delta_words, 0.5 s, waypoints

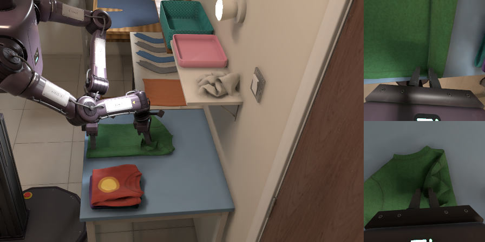R -43 1175 1290, 25 97 -5, -6 -4 -100, 19. L -283 1178 1236, 3 97 -22, 13 -22 -97, 21. Base. Camera 1203, 6 63 77, 100 -9 0

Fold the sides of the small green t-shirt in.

R left 2 up 18 away 9 tipaway 6 ccw 4 tipleft 2 L right 6 up 16 away 39 tipaway 6 ccw 2 tipleft 1 B500500500
